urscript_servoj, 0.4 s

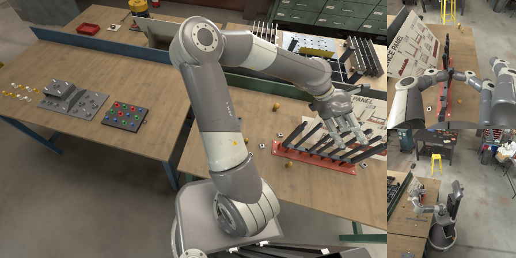R joints -21 54 -85 124 5 28 142, 271 -490 343, -37 -71 -61, -89 45 2, 5, tips 0 -17 157, 30 94 176, 0 12 159, -30 95 176. Torso joints 794. Base. Head -10 58. Camera 8 144 889, 52 -9 -85, -17 -98 0
servoj([-0.3706, 0.9342, -1.4776, 2.1564, 0.0794, 0.4925, 2.4768])
rq_move(246)
set_thumb([0.000, -0.017, 0.157])
set_index([0.030, 0.094, 0.176])
set_middle([0.000, 0.012, 0.159])
set_ring([-0.030, 0.095, 0.176])
set_torso([0.794])
set_base([0.000, 0.000, 0.0000])
set_head([-0.1757, 1.0138])

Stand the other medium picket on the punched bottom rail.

servoj([-0.3652, 0.9432, -1.4691, 2.1404, 0.0821, 0.5047, 2.4789])
rq_move(255)
set_thumb([0.000, -0.004, 0.149])
set_index([0.030, 0.095, 0.176])
set_middle([0.000, -0.010, 0.145])
set_ring([-0.030, 0.096, 0.176])
set_base([0.000, 0.000, -0.0002])
